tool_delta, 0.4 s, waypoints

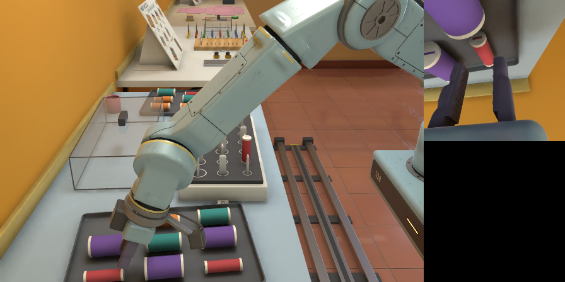R -140 450 514, -40 92 -5, 12 0 -99, 29. Base. Camera 514, 0 43 90, 100 0 0

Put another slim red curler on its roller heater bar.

R507494543500491501500
